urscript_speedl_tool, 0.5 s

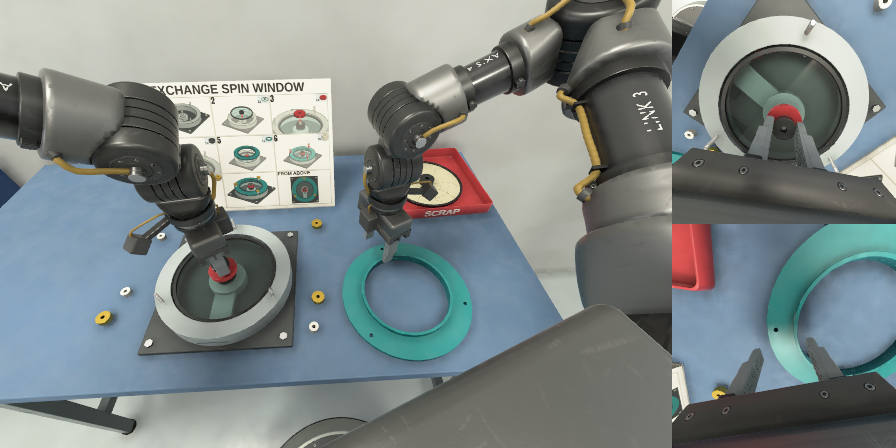R 90 481 372, 0 100 0, 47 0 -88, 60. L -219 445 302, 0 100 0, -55 0 83, 29. Base. Camera 527, 0 74 67, 100 0 0

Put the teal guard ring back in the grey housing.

speedl(in_tool([-0.002, 0.001, 0.008, 0.00, 0.00, 0.00]), a=5) # right
rq_move(116) # right
speedl(in_tool([0.000, 0.001, 0.000, -0.01, 0.00, 1.98]), a=5) # left
rq_move(255) # left
set_base([0.000, 0.000, 0.000])
